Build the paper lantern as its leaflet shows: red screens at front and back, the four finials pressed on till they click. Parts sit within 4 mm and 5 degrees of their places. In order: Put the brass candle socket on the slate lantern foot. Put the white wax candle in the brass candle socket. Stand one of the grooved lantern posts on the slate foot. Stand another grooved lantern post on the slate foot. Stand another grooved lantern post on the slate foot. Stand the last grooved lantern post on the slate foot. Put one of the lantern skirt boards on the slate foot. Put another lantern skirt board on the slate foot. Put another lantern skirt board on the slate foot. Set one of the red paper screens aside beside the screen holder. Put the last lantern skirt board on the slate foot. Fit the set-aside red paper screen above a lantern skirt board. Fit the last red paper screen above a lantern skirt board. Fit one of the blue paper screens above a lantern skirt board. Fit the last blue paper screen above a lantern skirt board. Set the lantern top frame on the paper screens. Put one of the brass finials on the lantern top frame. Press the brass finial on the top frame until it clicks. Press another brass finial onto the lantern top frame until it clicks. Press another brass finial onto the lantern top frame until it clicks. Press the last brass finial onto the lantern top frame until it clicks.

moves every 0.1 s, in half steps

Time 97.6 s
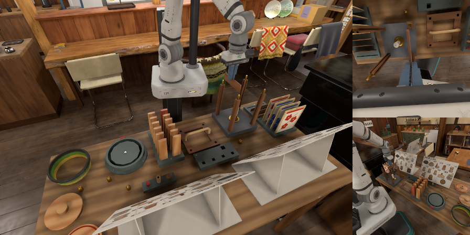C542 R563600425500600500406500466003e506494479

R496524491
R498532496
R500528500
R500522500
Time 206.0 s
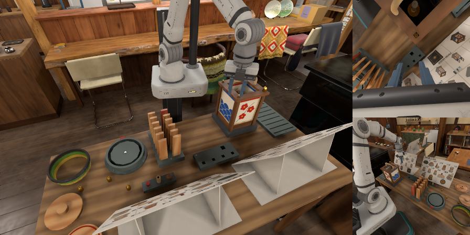C542 R557599390501600500594499465033e513499461

R382500432499510502500
R382500432499512502500
R381500431499512502500
R381500431499512502500
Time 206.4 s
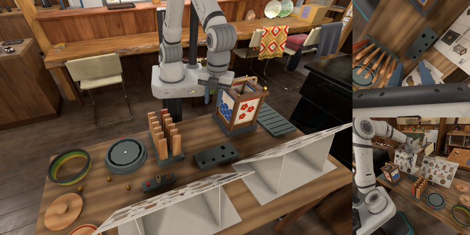C542 R532599376501600500590499457033e506500455

R382500432499512502500
R381500434499512502500
R381502434499512502500
R381504431499510502500
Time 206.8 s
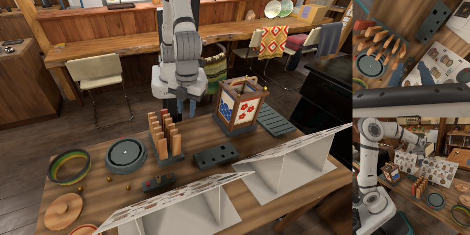C542 R507599362501600500586499449033e498503446

R382510432499510502500
R384518433499512502500
R386530434499512502500
R389542436499512502500
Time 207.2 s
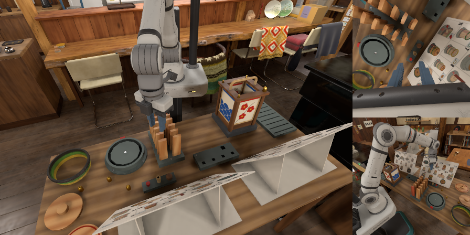C542 R483602348500600500582500443033e489510434

R394556439499512502500
R401570443499512502500
R411588449499512502500
R423602457500512500500
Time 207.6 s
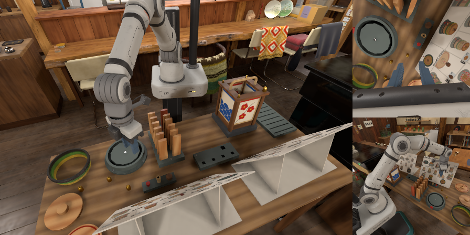C542 R462616336500600500576500436033e479524420

R442616465500512500500
R455624473497512501500
R472628481497510501500
R484622488499510502500
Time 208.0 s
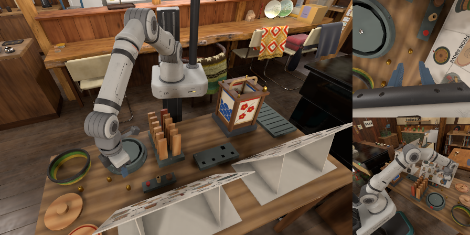C542 R452638331501600500571500430033e472539409

R494600494499508502500
R500570500
R502534501
R500510500
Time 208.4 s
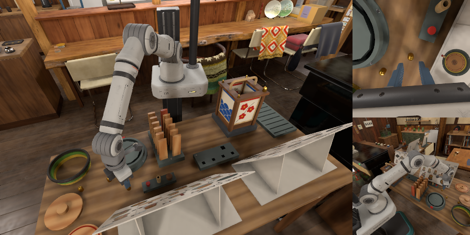C542 R450657330500600500568500427033e471548405

hold
hold
R503524507
R504548509
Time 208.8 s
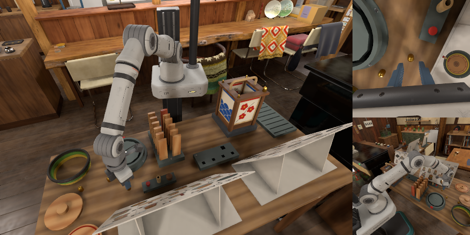C542 R451661331500600500568500427033e471549404

R505558508
R502548501
R500530500
hold
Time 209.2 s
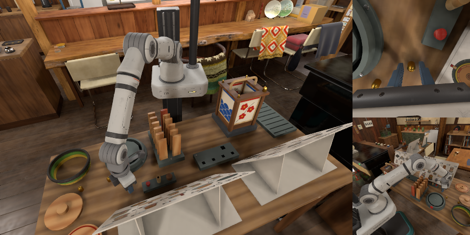C542 R451669331500600500568500427033e470554402

R499500502500502500500
hold
hold
R500500500500500500467
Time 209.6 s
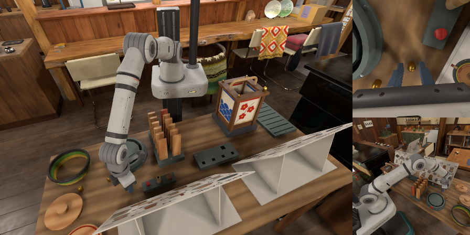C542 R451669331500600500568500426033e470554402

hold
hold
hold
hold
hold
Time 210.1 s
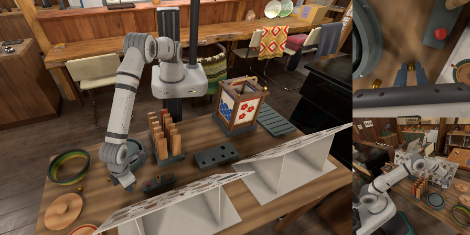C542 R451669331500600500568500426017e470554402

R500494500
R500472500
R502444501
R503410502
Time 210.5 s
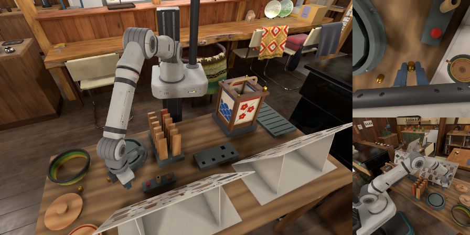C542 R451661331500600500568500426017e470551403

R507386504
R514374508
R521372515
R532376521
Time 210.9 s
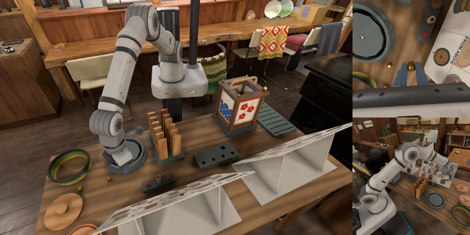C542 R455635333500600499568500426017e474535412

R543380526
R557388534
R568398543
R580412550
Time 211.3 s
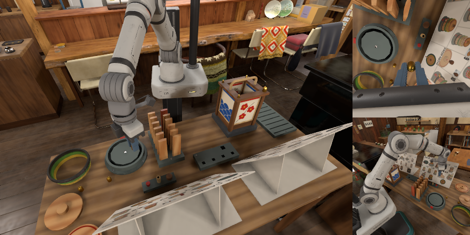C542 R467612341499600499568500426017e481520424

R588424555
R597438560
R603452566
R606466568
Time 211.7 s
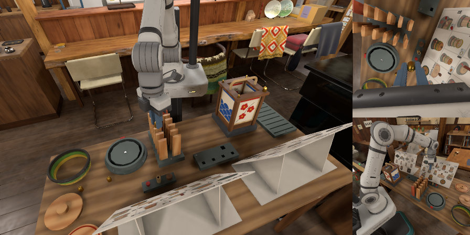C542 R485601352499600499568500426017e490508438

R609478567
R611488568
R611494571
R611498571
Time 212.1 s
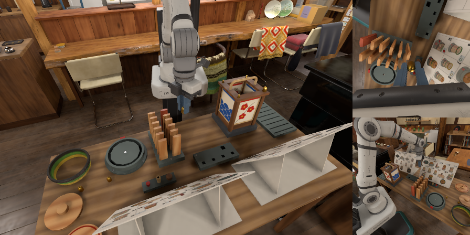C542 R511598369499600499568500426017e498501451

R612500569
R612500569
R612500569
R611500571
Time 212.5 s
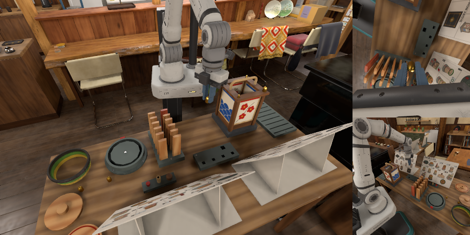C542 R534598384499600499568500426017e504498461

R611500571
R614500570
R612502569
R606504568
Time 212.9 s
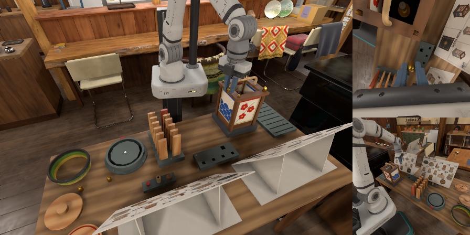C542 R557598399499600499568500426017e510497466

R594506561502498497500
R569514544
R545522527501500498500
R523522512
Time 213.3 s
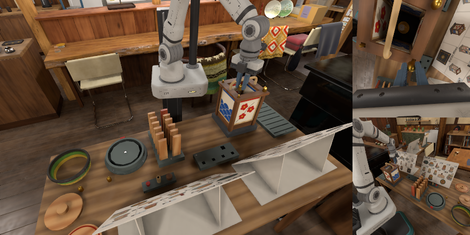C542 R570601407500600500568500427017e515498468

R508514502
R500506500
hold
hold
hold
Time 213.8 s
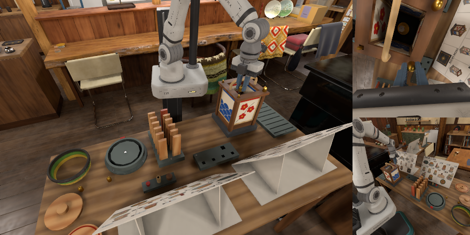C542 R570602407500600500568500427017e516498467

R497504493
R494510487
R494514487
R496514491
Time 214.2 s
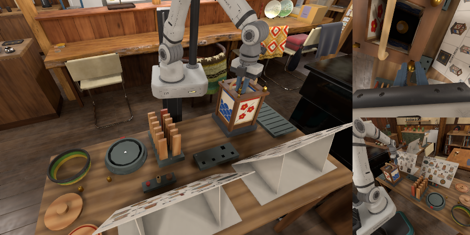C542 R569604405500600500568500427017e517499465

R498512496
R498512499
R498516499
R500518500
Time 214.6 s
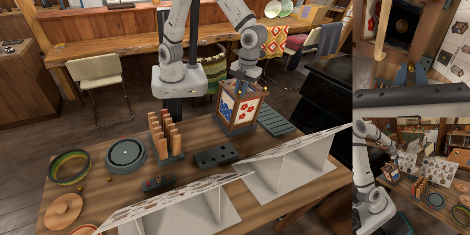C542 R569607405500600500568500427017e518499464

R500518500
R500518500
R499518502
R500520500
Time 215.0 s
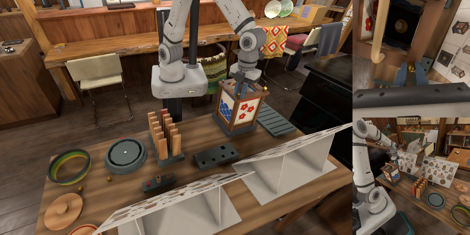C542 R569609405500600499568499427017e519500463

R500520500
hold
hold
hold
R499510502
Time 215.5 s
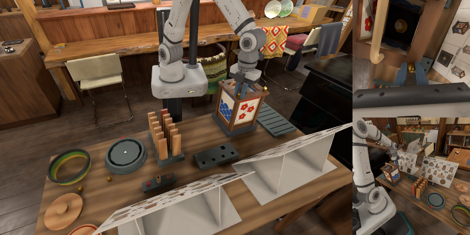C542 R569609405500600499568499427017e519500463

R499502502
R500496500
R500492500
hold
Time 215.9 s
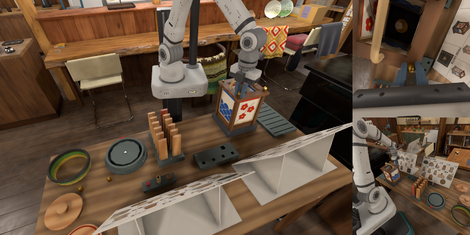C542 R569609405500600500568500427017e518500463

hold
hold
R499502502
R499504502
R500504500
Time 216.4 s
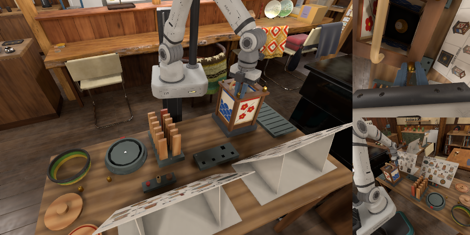C542 R569609405500600500568500427017e518500463

hold
hold
R500500500500500500513
hold
hold
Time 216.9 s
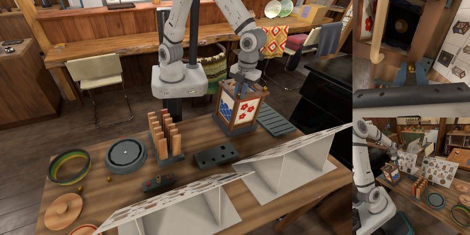C542 R569609405500600500568500427021e519500463

hold
R499498502
hold
hold
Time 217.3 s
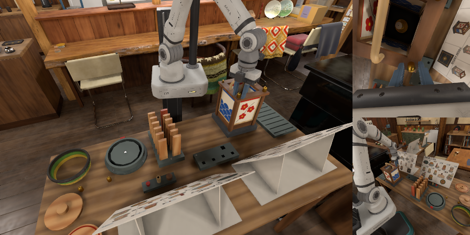C542 R569609405500600500568500427030e518500463

hold
R500476500500500500503
R497454498
R482450491
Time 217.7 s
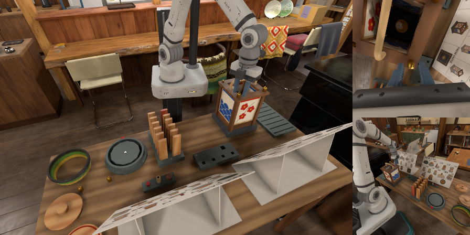C542 R569605405500600500568500427033e517499465

R462462482500502500500
R431478468
R403490456500504500500
R386496448500504500500
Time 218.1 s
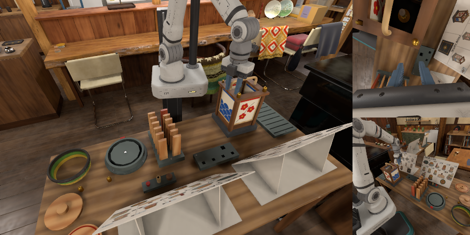C542 R555599398500600500567500426033e510497466

R382498444499504502500
R380500444499504502500
R379502446499504502500
R379502446499504502500
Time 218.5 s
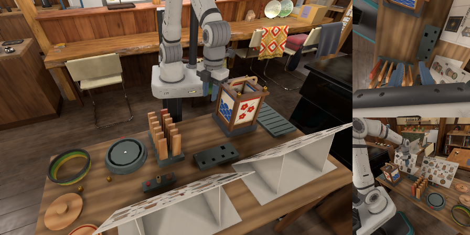C542 R530599387501600500565499424033e503497464

R380500444501504503500
R378500443501504503500
R378500443499504502500
R378502443499504502500
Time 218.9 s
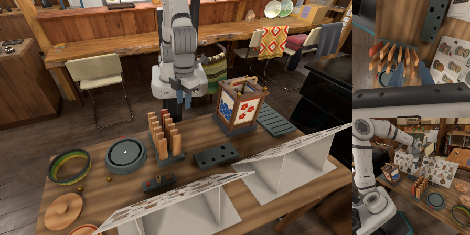C542 R505599375501600500562500422033e497498457

R380500444499504502500
R380502444499504502500
R380506444499504502500
R380514444499504502500
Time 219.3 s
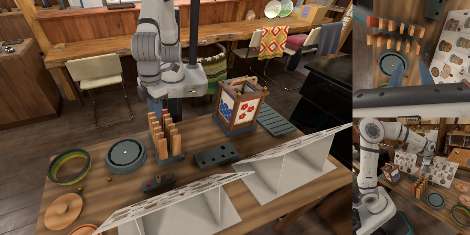C542 R480599364501600500560500420033e489503447

R380520444499504502500
R381530445499504502500
R386542448499504502500
R393558450499504502500
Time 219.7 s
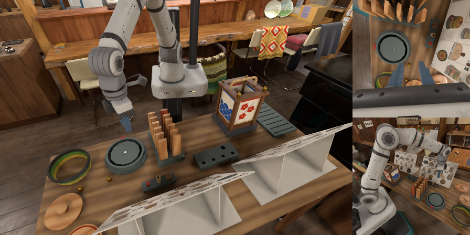C542 R458604354501600500558500418033e478511435

R400572452499504502500
R411588458499504502500
R424600464499506502500
R440614471
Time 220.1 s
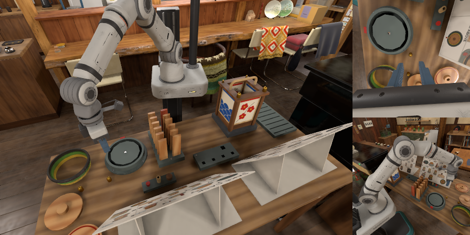C542 R436623344500600500554500416033e466526422

R455622478499504502500
R472624485499504502500
R485620491499504502500
R493598496
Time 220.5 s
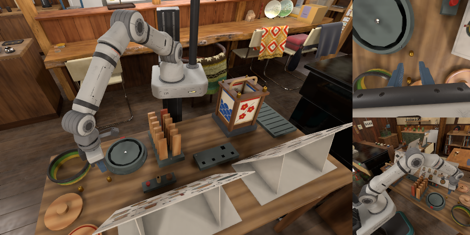C542 R429648340500600501552501415033e460541412

R498568499
R500532500
R503510499498502499500
hold
